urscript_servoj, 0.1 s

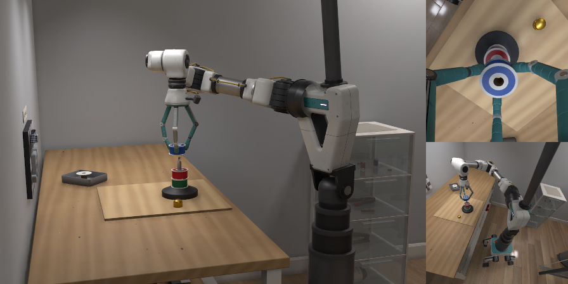R joints 112 64 -88 108 -79 103 -129, 464 -271 173, 0 -1 -100, 100 -9 0, 45, tips 0 -26 199, 26 15 199, -26 15 199. Torso joints 262. Base. Camera 1322 1380 538, -51 -84 -18, -86 52 -1
servoj([1.9493, 1.1221, -1.5312, 1.8920, -1.3826, 1.8004, -2.2565])
rq_move(189)
set_thumb([0.000, -0.026, 0.199])
set_index([0.026, 0.015, 0.199])
set_middle([-0.026, 0.015, 0.199])
set_torso([0.262])
set_base([0.000, 0.000, 0.0000])

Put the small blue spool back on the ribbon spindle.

servoj([1.9699, 1.1220, -1.5620, 1.9016, -1.3687, 1.7793, -2.2567])
rq_move(211)
set_thumb([0.000, -0.017, 0.196])
set_index([0.013, 0.008, 0.196])
set_middle([-0.012, 0.007, 0.195])
set_base([0.000, 0.000, 0.0002])
